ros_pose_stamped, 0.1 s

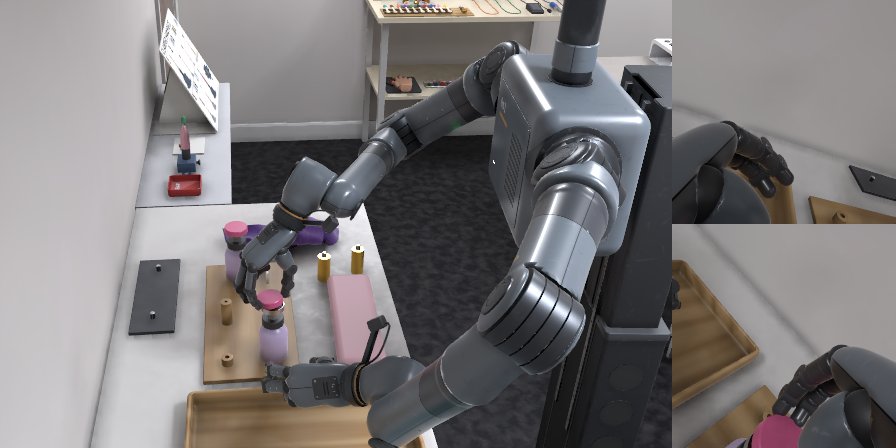R 521 -2 155, -10 2 -100, 91 42 -8, 39, tips 17 20 123, 26 74 124, 6 77 124, -14 43 56. L 473 168 133, 30 -81 -50, -94 -34 0, 56, tips 17 -10 124, 27 -82 125, 6 -83 124, -13 -40 67. Base. Camera 438 1154 1002, -2 -86 -51, -100 1 2
right_pose: {position: {x: 0.5214, y: -0.0017, z: 0.1552}, orientation: {x: -0.539, y: -0.841, z: 0.019, w: 0.045}}
right_gripper: {position: 0.0392}
right_thumb: {thumb_x: 0.0172, thumb_y: 0.0196, thumb_z: 0.1233}
right_index: {index_x: 0.0260, index_y: 0.0740, index_z: 0.1245}
right_middle: {middle_x: 0.0056, middle_y: 0.0766, middle_z: 0.1244}
right_ring: {ring_x: -0.0136, ring_y: 0.0432, ring_z: 0.0562}
left_pose: {position: {x: 0.4732, y: 0.1678, z: 0.1327}, orientation: {x: 0.711, y: -0.496, z: 0.408, w: 0.286}}
left_gripper: {position: 0.0558}
left_thumb: {thumb_x: 0.0169, thumb_y: -0.0104, thumb_z: 0.1238}
left_index: {index_x: 0.0268, index_y: -0.0824, index_z: 0.1247}
left_middle: {middle_x: 0.0056, middle_y: -0.0829, middle_z: 0.1244}
left_ring: {ring_x: -0.0131, ring_y: -0.0401, ring_z: 0.0665}
base: {forward: 0.0000, left: 0.0000, turn_left: 0.000}

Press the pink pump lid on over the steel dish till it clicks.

right_pose: {position: {x: 0.5173, y: -0.0021, z: 0.1521}, orientation: {x: -0.539, y: -0.841, z: 0.020, w: 0.046}}
right_gripper: {position: 0.0238}
right_thumb: {thumb_x: 0.0199, thumb_y: 0.0458, thumb_z: 0.1163}
right_index: {index_x: 0.0250, index_y: 0.0607, index_z: 0.1215}
right_middle: {middle_x: 0.0056, middle_y: 0.0625, middle_z: 0.1203}
right_ring: {ring_x: -0.0135, ring_y: 0.0433, ring_z: 0.0562}
left_pose: {position: {x: 0.4733, y: 0.1677, z: 0.1327}, orientation: {x: 0.711, y: -0.496, z: 0.408, w: 0.286}}
left_gripper: {position: 0.0560}
left_thumb: {thumb_x: 0.0166, thumb_y: -0.0098, thumb_z: 0.1239}
left_index: {index_x: 0.0270, index_y: -0.0826, index_z: 0.1247}
left_middle: {middle_x: 0.0056, middle_y: -0.0826, middle_z: 0.1243}
left_ring: {ring_x: -0.0132, ring_y: -0.0401, ring_z: 0.0666}
